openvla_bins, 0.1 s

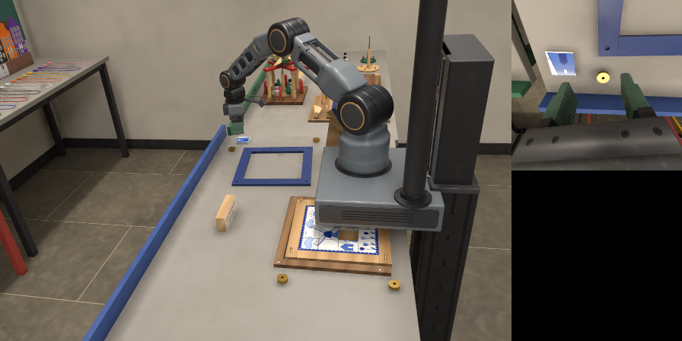R -64 -163 1658, 9 86 50, 3 50 -87, 62. Base. Camera 775, -9 -86 -50

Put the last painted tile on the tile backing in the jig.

130 125 141 129 138 134 168 128 128 128
